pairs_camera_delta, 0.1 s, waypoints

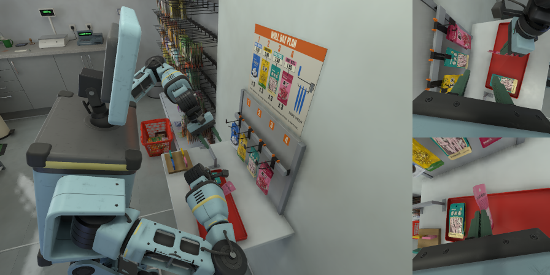R 52 221 960, 41 40 82, 41 72 -56, 1. L 30 20 938, 52 79 33, -85 50 14, 50. Base. Camera 1674, 0 -80 -59

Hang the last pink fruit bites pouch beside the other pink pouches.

R: position x=-1 y=-41 z=-9 rotation rx=+13.2 ry=+7.7 rz=-20.0 grip=-1 | L: position x=-1 y=+0 z=+1 | base forward=+0 left=+0 turn_left=+0.0
